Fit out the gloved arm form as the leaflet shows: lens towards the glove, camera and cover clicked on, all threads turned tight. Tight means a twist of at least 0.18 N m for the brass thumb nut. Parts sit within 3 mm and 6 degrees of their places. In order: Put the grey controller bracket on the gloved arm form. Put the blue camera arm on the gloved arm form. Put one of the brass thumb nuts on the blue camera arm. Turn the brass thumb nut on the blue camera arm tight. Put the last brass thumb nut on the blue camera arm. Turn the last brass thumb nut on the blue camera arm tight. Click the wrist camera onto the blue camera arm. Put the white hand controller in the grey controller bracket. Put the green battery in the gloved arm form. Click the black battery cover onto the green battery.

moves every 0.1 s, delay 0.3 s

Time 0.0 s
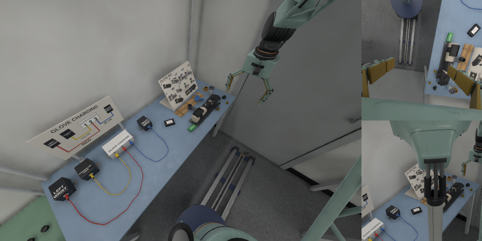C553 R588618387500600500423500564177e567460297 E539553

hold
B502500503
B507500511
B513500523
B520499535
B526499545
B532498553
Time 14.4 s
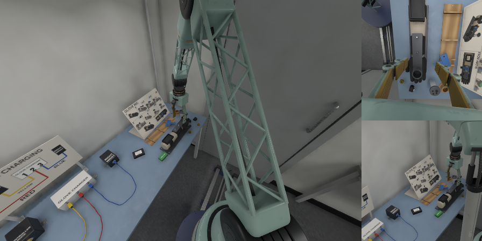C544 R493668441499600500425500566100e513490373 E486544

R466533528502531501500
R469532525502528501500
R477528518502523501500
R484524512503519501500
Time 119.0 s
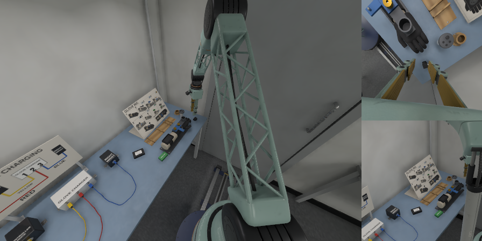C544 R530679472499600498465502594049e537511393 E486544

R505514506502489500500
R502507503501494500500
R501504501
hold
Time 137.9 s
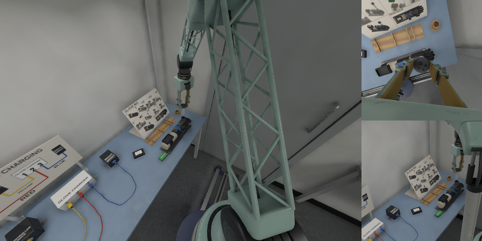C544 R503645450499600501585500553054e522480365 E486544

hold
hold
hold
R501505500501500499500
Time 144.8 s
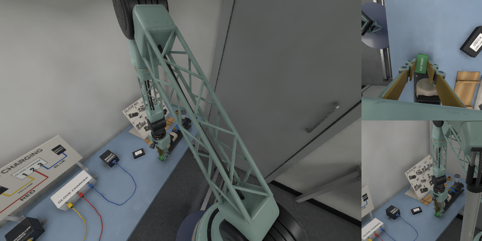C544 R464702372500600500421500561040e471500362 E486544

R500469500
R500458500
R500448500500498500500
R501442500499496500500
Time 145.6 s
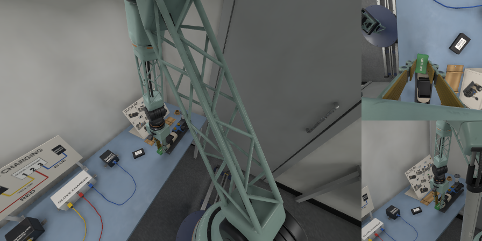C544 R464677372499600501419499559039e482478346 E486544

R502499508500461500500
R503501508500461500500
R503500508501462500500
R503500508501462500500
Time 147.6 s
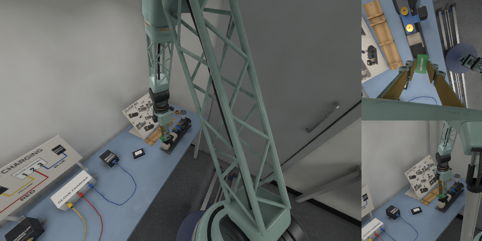C544 R470664389500600500562500422040e494472345 E486544

R505510513501496500500
R503508509
R502504505
hold
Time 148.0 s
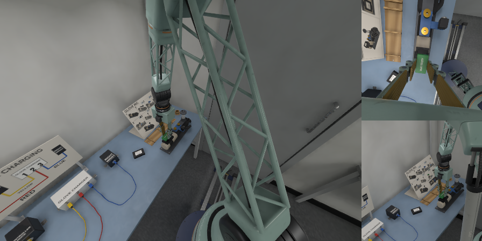C544 R472667393500600500585500447040e495475350 E486544

hold
hold
hold
R500505501
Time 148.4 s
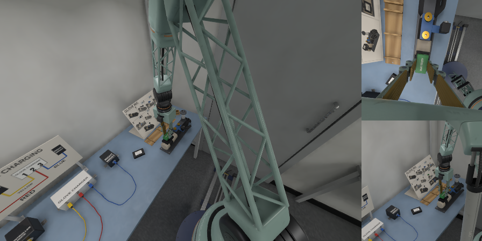C544 R473669396500600500585500448040e495477352 E486544

R500510501499499500500
R499511501
R500509500
R500509499
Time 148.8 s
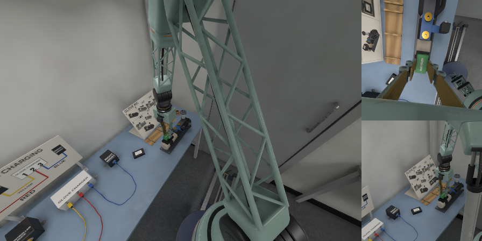C543 R473670396500600501585500448040e495478353 E486544

R500509499
R500506500
hold
hold
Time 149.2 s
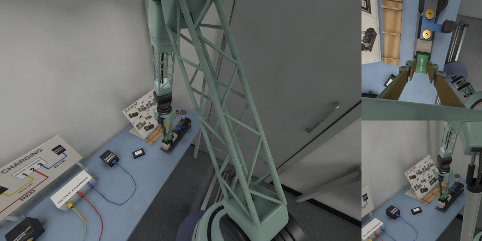C544 R473675396500600500586500449040e493481356 E486544

R500501500500500500533
hold
hold
hold
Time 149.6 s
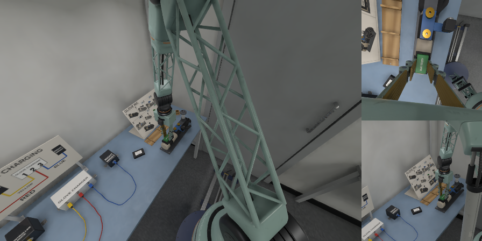C544 R473676396500600500586500449039e493482357 E486544

hold
hold
R499499500
R496490499500501500500
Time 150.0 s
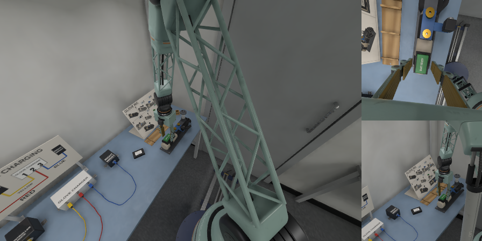C544 R473676396500600500586500449073e493482357 E486544

R490480497500503500500
R474479491500506500500
R457488487500509499500
R447505485499512499500
R446518484499513500500
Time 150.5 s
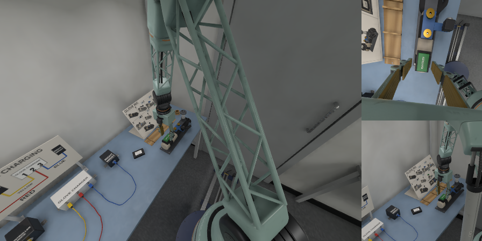C544 R471672396500600500585500447073e493479353 E486544

R447526484500513501500
R446528483500513502500
R448530483500513502500
R450532484500513502500
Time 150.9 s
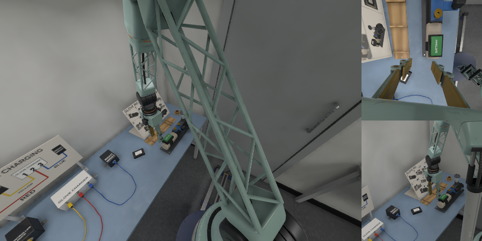C544 R450672389502600500574499433073e479481348 E486544

R455530486500512502500
R464526489500510503500
R475519492500508503500
R484512495501505502500
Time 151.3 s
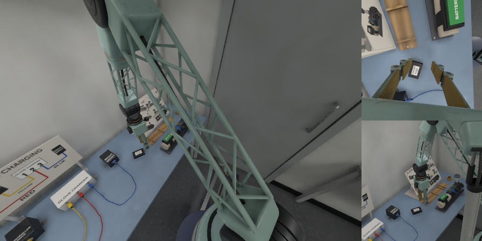C544 R427685382502600500559498419073e460493346 E486544

R491506497500502502500
R497502499500501502500
hold
hold
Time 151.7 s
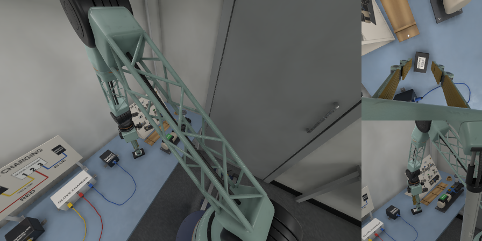C544 R415693379502600500549499413073e450501345 E486544

R500510500
R500519500
R500520500500499501500
R500514500
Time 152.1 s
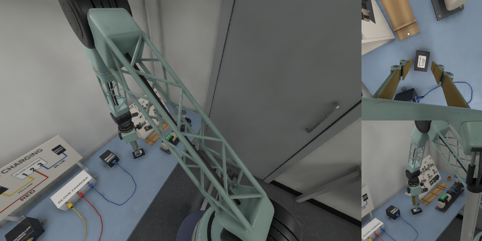C544 R415694379500600500548500412073e450502345 E486544

R500510500
R499509500
hold
R500501500
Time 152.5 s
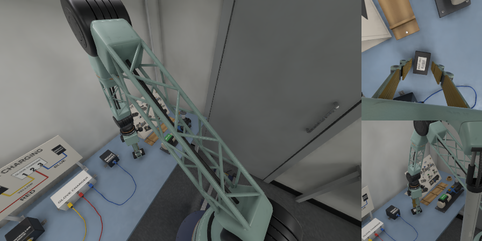C544 R415701379500600500549500413073e447507349 E486544

hold
hold
R501500500500500500460
R501500500500500500460
R500500500500500500460
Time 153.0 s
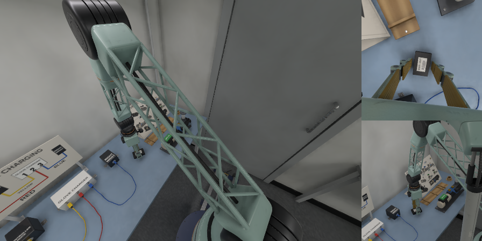C544 R415704379500600500549500413073e446509349 E486544

hold
hold
hold
R500500500500500500460
R500500500500500500460
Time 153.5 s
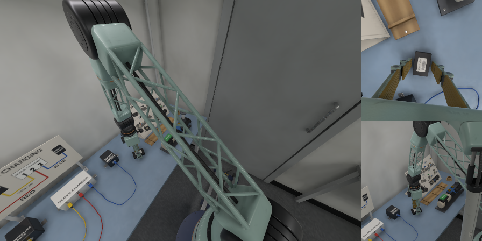C544 R415704379500600500549500413073e446509349 E486544

R500500500500500500490
R500500500500500500490
R501494500500500500490
R502484500
R506473502500497500500
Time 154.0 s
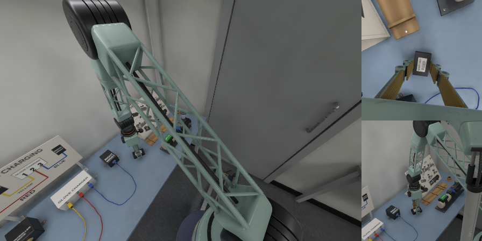C544 R415704379500600500549500413055e446509349 E486544

R513466504500493499500
R521460507499489499500
R528456509499487499500
R536457511499487499500
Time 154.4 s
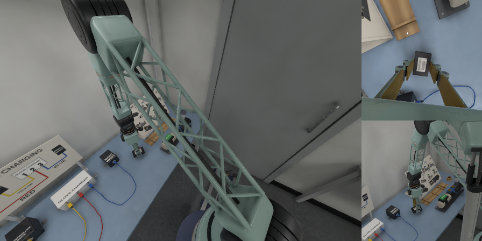C544 R416697379499600501550501414055e450503347 E486544

R541462512499488499500
R547470514499488498500
R551477516499489498500
R553483516499491498500
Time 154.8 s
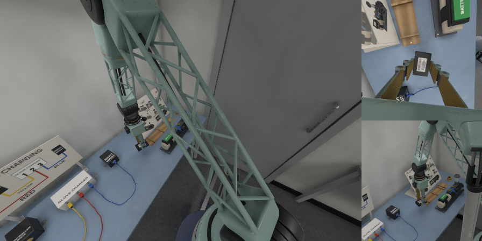C544 R428679383498600501566502424055e464488344 E486544

R553488516500491498500
R549494515500491498500
R542501513500493498500
R532506510500495498500
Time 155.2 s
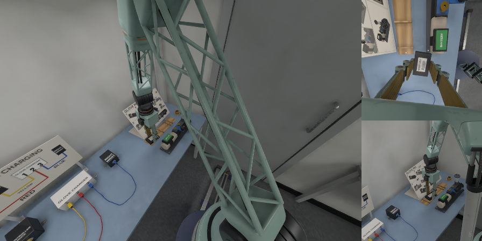C544 R449668389498600500577501436055e482478345 E486544

R523507507501496498500
R516506505501497498500
R510504503
R505503501500499499500
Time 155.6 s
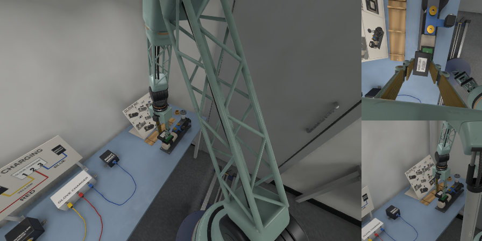C544 R468667394498600499584501446055e494476350 E486544

R502501500
hold
hold
R500505500501500499500
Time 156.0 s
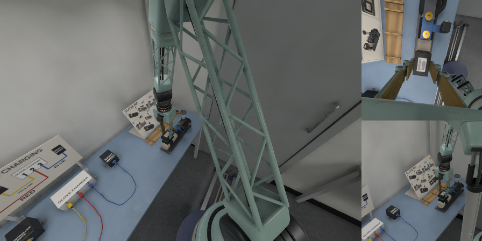C544 R473669396499600500586500448055e495477352 E486544

R500510501502500499500
R500511501502500499500
R500509500
R500509499
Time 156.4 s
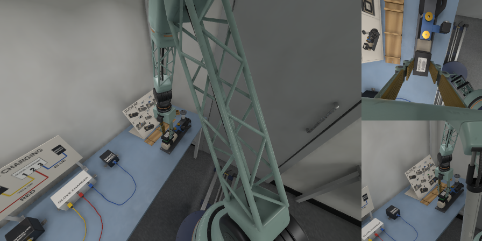C544 R473670396500600500586500449055e495478353 E486544

R500510500
R500509500
R500508500
R500509500
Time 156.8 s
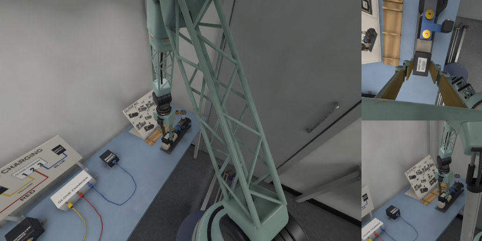C544 R473674396501600502586500449055e493480355 E486544

R500510500
hold
R500510500
hold
